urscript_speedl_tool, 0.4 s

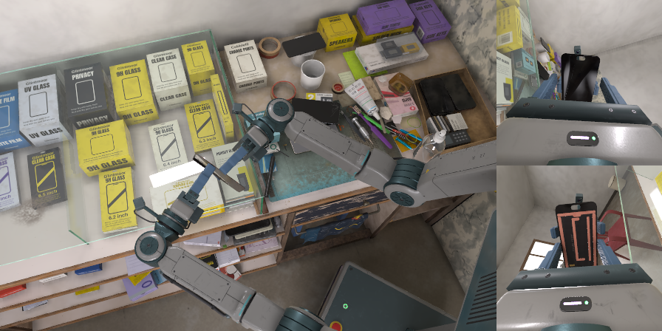R -66 875 413, -66 2 -75, -25 94 25, 70. L -104 867 403, 52 -9 85, 25 -94 -25, 84. Camera 1166, 0 90 44, 100 1 0

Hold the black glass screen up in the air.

speedl(in_tool([0.000, 0.000, -0.001, 0.00, 0.00, 0.00]), a=5) # right
rq_move(116) # right
speedl(in_tool([0.001, -0.001, 0.008, 0.00, 0.00, 0.00]), a=5) # left
rq_move(153) # left
